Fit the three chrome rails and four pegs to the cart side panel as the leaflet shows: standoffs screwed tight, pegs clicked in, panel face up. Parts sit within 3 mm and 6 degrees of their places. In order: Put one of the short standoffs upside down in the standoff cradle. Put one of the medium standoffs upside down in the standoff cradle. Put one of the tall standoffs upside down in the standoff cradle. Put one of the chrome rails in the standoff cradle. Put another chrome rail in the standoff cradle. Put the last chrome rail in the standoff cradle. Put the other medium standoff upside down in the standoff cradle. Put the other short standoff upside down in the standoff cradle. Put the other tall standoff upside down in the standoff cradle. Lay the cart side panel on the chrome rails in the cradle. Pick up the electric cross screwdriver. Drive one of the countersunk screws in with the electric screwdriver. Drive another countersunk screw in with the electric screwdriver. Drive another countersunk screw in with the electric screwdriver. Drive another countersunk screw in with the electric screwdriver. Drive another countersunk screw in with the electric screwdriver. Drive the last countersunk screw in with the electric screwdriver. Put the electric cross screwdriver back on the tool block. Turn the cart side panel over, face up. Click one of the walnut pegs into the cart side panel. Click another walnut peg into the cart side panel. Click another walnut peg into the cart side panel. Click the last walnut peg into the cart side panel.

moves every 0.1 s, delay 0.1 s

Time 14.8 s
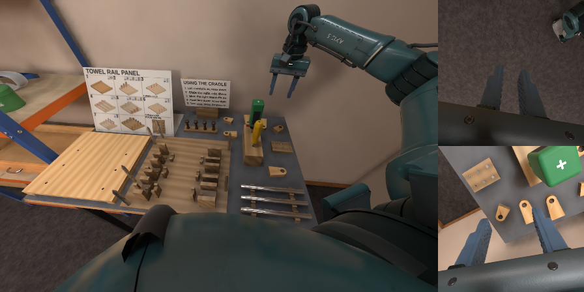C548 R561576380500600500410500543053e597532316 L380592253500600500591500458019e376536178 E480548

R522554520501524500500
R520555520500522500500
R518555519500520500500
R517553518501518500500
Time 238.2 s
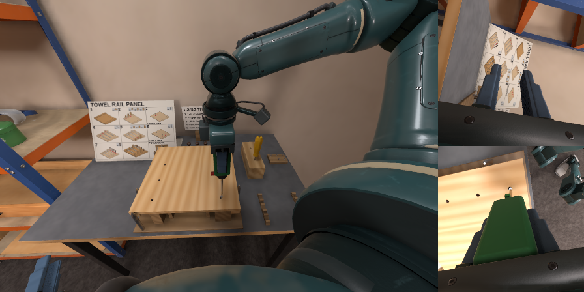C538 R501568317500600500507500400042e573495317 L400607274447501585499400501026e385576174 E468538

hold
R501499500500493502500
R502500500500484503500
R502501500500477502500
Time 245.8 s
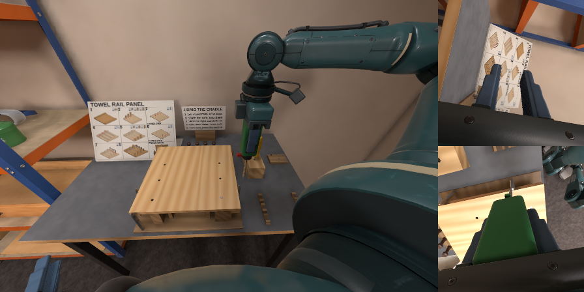C538 R525562334497600499507499400042e598511311 L400607274447501585499400501026e385576174 E468538

R545504544501500498500
R544508545e514530498
R543513545
R543517545
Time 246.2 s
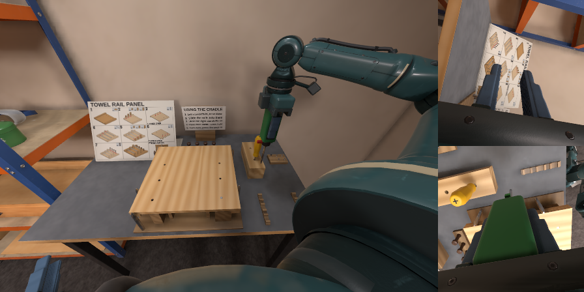C538 R544566353498600500507500400042e605524310 L400608274447501585499400501026e385576174 E468538

R541520544500500499500
R540522544
R539524544
R539525544
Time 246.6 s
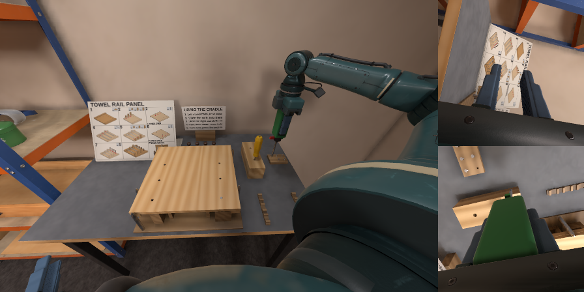C538 R560575371498600499507499400042e605527311 L400608274447501585499400501026e385576174 E468538

R536525541501500499500
R532524537
R522522526
R513518516
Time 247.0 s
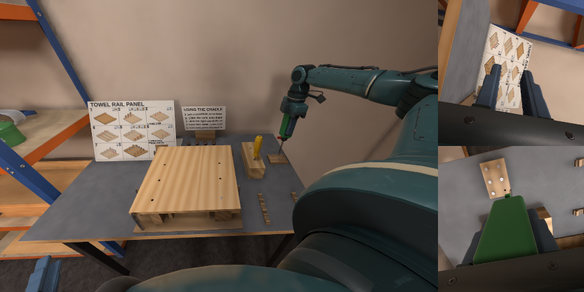C538 R574586386499600499506499400042e599525316 L400608274447501585499400501026e385576174 E468538

R505510508
hold
hold
R500498500
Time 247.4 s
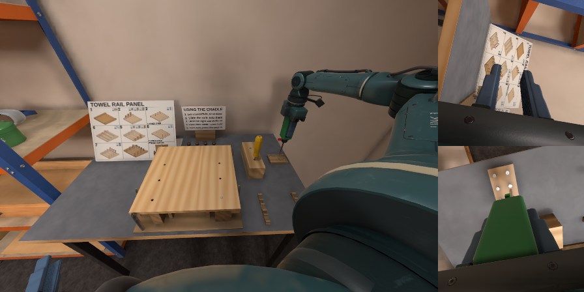C538 R575589388499600500506500400042e598525317 L400608274447501585499400501026e385576174 E468538

R500499500500499500500
R501504500500490500500
R502509500500481500500
R502509500500473500500
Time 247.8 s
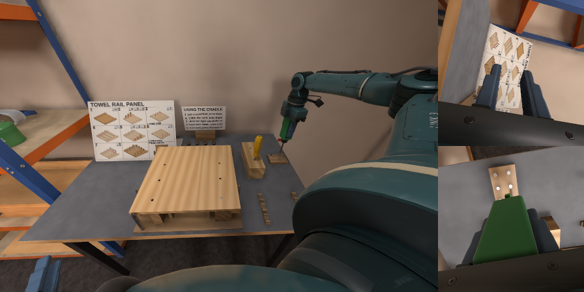C538 R575591388499600500520500402042e598525317 L400608274447501585499400501026e385576174 E468538

R501506499500469500500
R500504499500474500500
R500504500500487500500
R500503500500512500500
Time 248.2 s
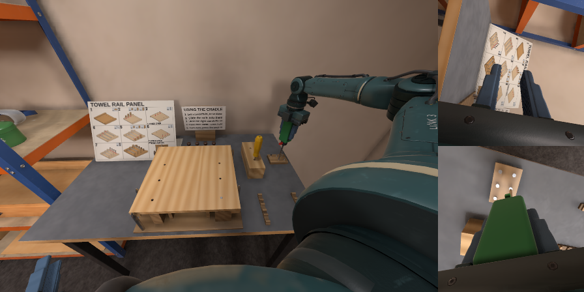C538 R576594388500600500552500415042e598527317 L400608274447501585499400501026e385576174 E468538

R499502500500535500500
R499502500500547499500
R500503500500551499500
R500503499501553500500
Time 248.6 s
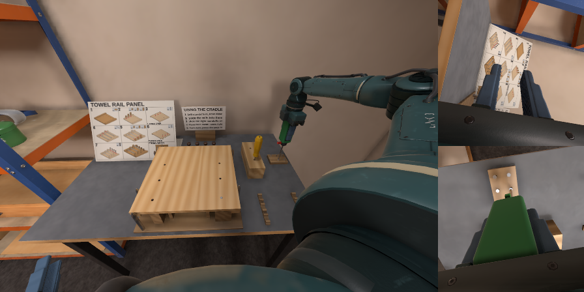C538 R575594388500600500494500400042e597525318 L400608274447501585499400501026e385576175 E468538

R500504499501547500500
R500502500500515500500
R500503500499480500500
R500503500499463501500
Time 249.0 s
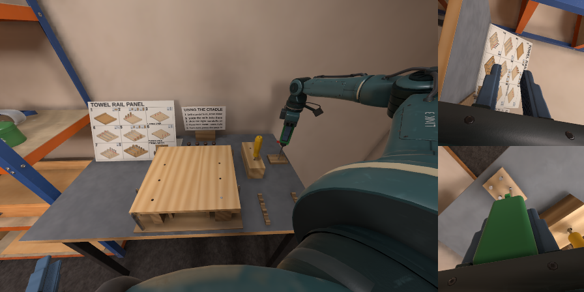C538 R575594388500600500470500405042e597525318 L400608274447501585499400501026e385576175 E468538

R501502499500462501500
R501500500500475501500
R501498500
R500493500
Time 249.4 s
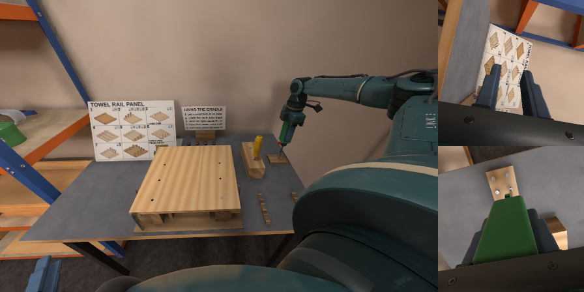C538 R575594388499600500505500400042e598526317 L400608274447501585499400501026e385576174 E468538

R499487500500499500500
R499482500
R500480500
R500486500
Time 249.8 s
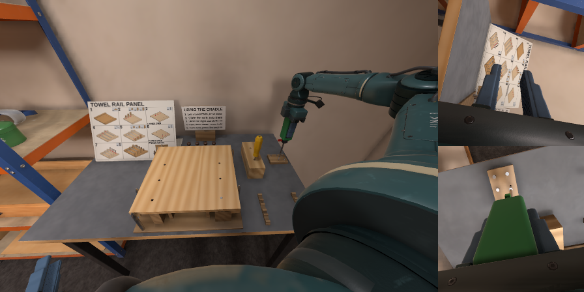C538 R575588388499600500506500400042e598524316 L400608274447501585499400501026e385576174 E468538

hold
hold
hold
R500508501500509500500
R501517501500520500500
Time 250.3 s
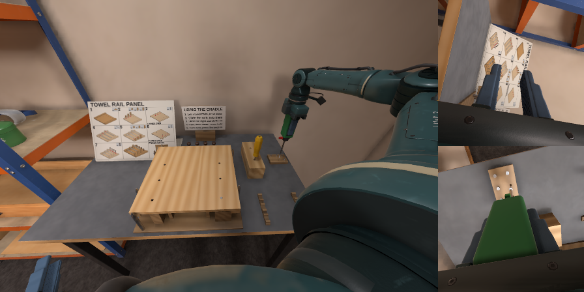C538 R575587388499600500505500400042e598524317 L400608274447501585499400501026e385576174 E468538

R501516501500529499500e500506501
R501509500501531499500e501505501
R501509499500525500500
R500506500500513500500
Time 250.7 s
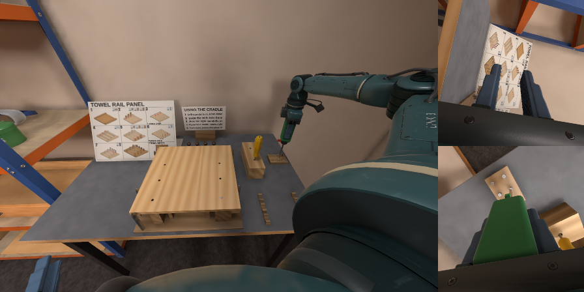C538 R576594388500600500465500406042e598526317 L400608274447501585499400501026e385576174 E468538

R499502500500489500500
R499501499500465500500
R500502499499452501500
R500502499499449501500
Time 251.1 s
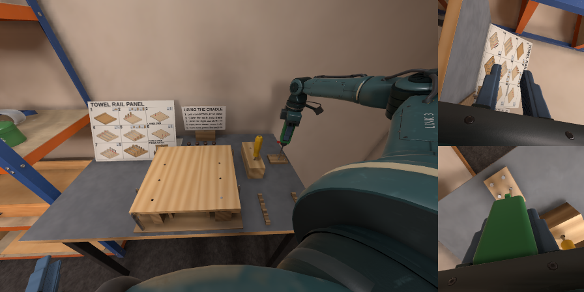C538 R575594388500600500491500400042e598526318 L400608274447501585499400501026e385576174 E468538

R500503498499448501500
R500504498500454501500
R501504499500486501500
R501504500500520500500
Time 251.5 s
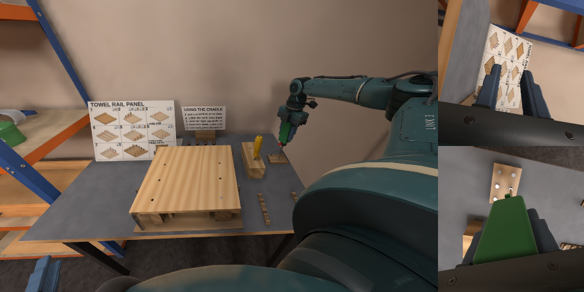C538 R575594388500600500554500416042e598527318 L400608274447501585499400501026e385576175 E468538

R501504501500537500500
R501504501500538500500
R501502500500525500500
R500499500500511500500
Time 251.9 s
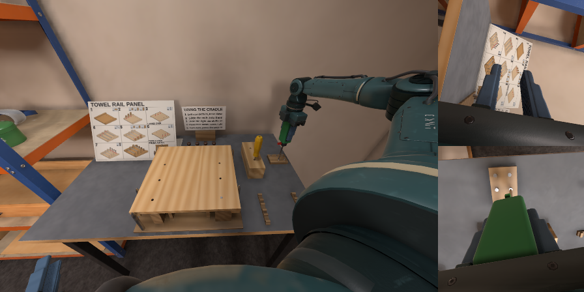C538 R575594388499600500511500401042e598526318 L400608274447501585499400501026e385576175 E468538

R500494500
R500488500
R500481500
R500480500
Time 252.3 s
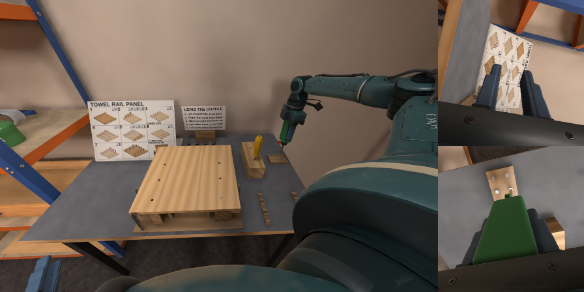C538 R575591388499600500506500400042e598525317 L400607274447501585499400501026e385576174 E468538

R500487501
R500494500
hold
hold
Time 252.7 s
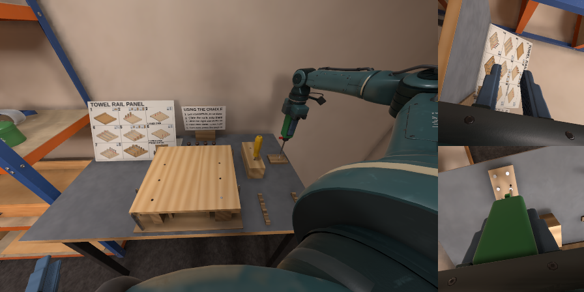C538 R575587388499600500506500400042e598525316 L400607274447501585499400501026e385576174 E468538

R499509501500490500500
R499517501500480500500
R500516500500472500500
R500508499500469501500
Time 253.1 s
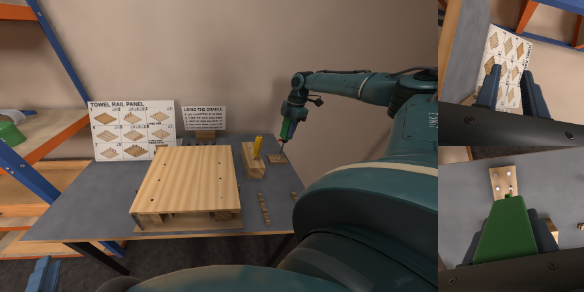C538 R575592388500600499525500403042e598526317 L400608274447501585499400501026e385576174 E468538

R500506499500474501500
R500507500500487500500
R500505500500512500500
R500504500500535500500
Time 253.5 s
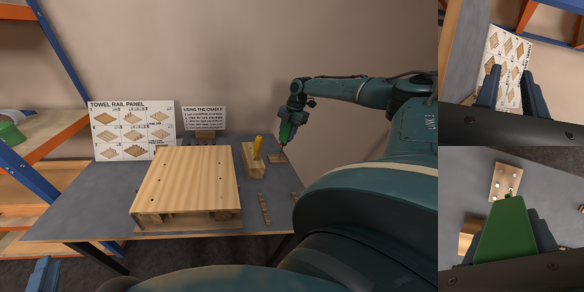C538 R575594388500600500551500414042e598526318 L400608274447501585499400501026e385576175 E468538

R500504500501548500500
R500505500501552499500
R501506500500553500500
R501506500500547500500
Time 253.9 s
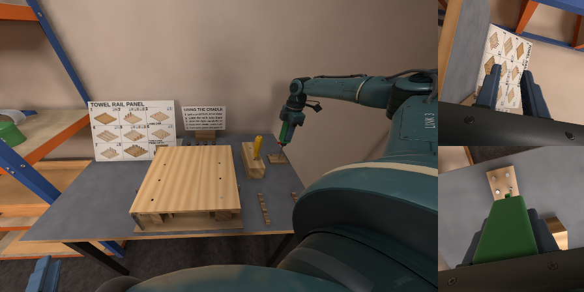C538 R575594388500600500486500401042e597525318 L400608274447501585499400501026e385576175 E468538

R501506500500516500500
R500507499499482501500
R501507499499465501500
R501506498499464501500
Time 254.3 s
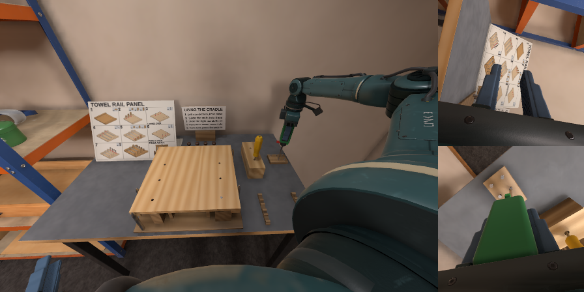C538 R575594388500600500478500402042e597525318 L400608274447501585499400501026e385576175 E468538

R501504499499476501500
R501502499
R501496499
R501489499
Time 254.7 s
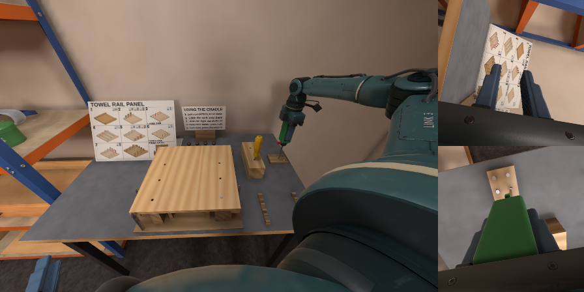C538 R575594388500600500507500400042e598526318 L400608274447501585499400501026e385576174 E468538

R500481500
R499479500
R499486500
R500494500
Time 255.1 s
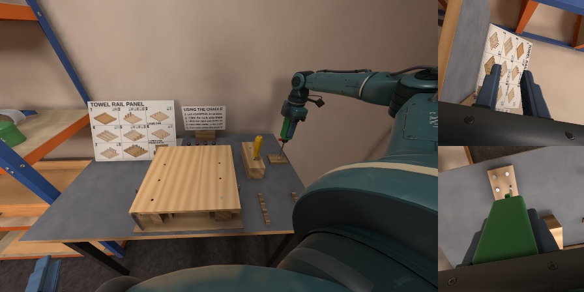C538 R575588388499600500506500400042e598524317 L400607274447501585499400501026e385576174 E468538

hold
hold
R500508501501510500500
R500516501501520500500
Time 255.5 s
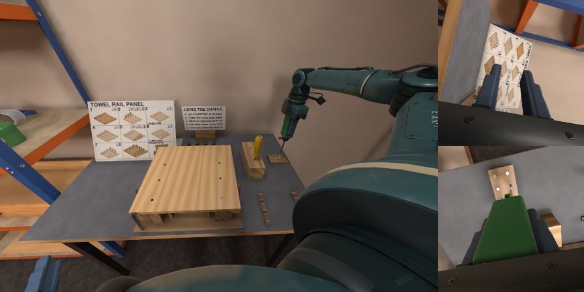C538 R575588388499600500501500400042e598524317 L400607274447501585499400501026e385576174 E468538

R501515501500528500500
R501508501500531499500
R500504500500525499500
R500503499500513500500
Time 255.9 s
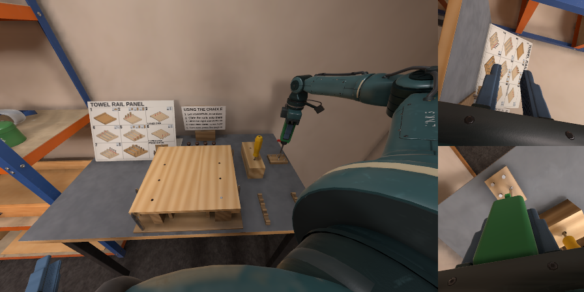C538 R576593388500600500462500408042e597525318 L400608274447501585499400501026e385576174 E468538

R500501500500488501500
R499500499500465501500
R499500499500453500500
R499500498500449500500
